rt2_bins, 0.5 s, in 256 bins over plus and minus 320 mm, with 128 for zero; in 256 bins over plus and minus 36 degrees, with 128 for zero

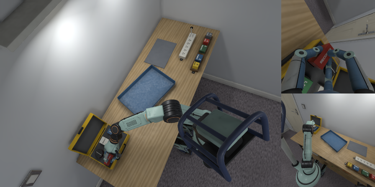R 486 504 973, 6 80 -59, 85 27 45, 19, tips 0 -25 147, 5 3 140, -18 12 146. Base. Camera 123 391 2085, 30 -33 -90, -89 -44 -14

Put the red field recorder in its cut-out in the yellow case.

0 129 128 126 128 135 128 247 128 129 128 128 128 128 128 128 128 128 128 128
